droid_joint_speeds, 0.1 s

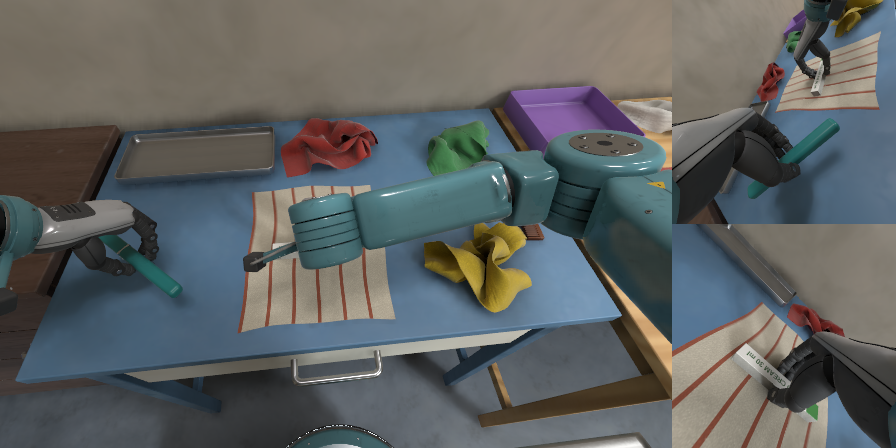R joints 84 15 -96 112 -147 93 -81, 467 -1 798, 0 0 -100, 100 -1 0, 18, tips 15 29 124, 21 61 125, 4 62 125. L joints 93 81 -94 132 70 -46 17, 430 255 863, 0 0 -100, -77 64 0, 16, tips 15 -30 124, 21 -61 125, 4 -61 125. Torso joints 218. Base. Head -6 54. Camera 179 -7 1262, 58 -6 -81, -10 -99 0

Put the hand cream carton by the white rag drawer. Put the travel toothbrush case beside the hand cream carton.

[0.00, 0.00, 0.00, 0.00, 0.00, 0.00, 0.00, 0.81, 0.002, -0.022, 0.001, 0.000, 0.022, 0.000, 0.000, 0.021, 0.000, 0.00, 0.00, 0.00, 0.00, 0.00, 0.00, 0.00, 0.99, 0.000, 0.000, 0.000, 0.000, 0.000, 0.000, 0.000, 0.000, 0.000, 0.000, 0.000, 0.000, 0.00, 0.00, 0.00]
